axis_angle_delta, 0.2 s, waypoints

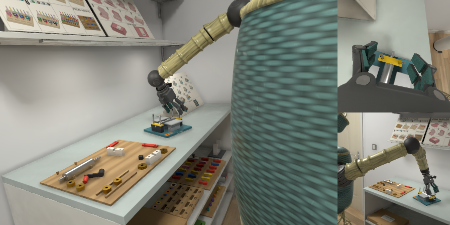R 842 -321 101, 7 -56 -82, -99 -12 0, 86. Base. Camera -102 480 395, 76 -60 -24, -63 -77 -7

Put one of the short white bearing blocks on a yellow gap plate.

position: -2.5 11.1 4.0; rotation: 0.27 0.12 0.95 31.3; gripper: 7.9
base: 0.0 0.0 0.0
